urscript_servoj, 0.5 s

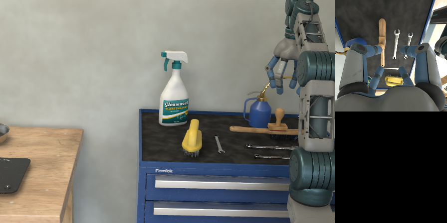R joints 100 -9 14 55 1 111 -141, 23 -516 207, 1 1 -100, 66 75 1, 70, tips 0 -44 157, 44 0 157, 0 44 157, -44 0 158. Torso joints 538. Camera 517 993 666, -7 -94 -35, -100 5 6
servoj([1.7467, -0.1521, 0.2490, 0.9674, 0.0141, 1.9352, -2.4537])
rq_move(144)
set_thumb([0.000, -0.044, 0.157])
set_index([0.044, 0.000, 0.157])
set_middle([0.000, 0.044, 0.157])
set_ring([-0.044, 0.000, 0.158])
set_torso([0.538])

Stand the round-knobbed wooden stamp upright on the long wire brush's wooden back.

servoj([1.7456, -0.1514, 0.2397, 0.9635, 0.0153, 1.9549, -2.4546])
rq_move(145)
set_thumb([0.000, -0.044, 0.158])
set_middle([0.000, 0.044, 0.158])
set_ring([-0.045, 0.000, 0.158])
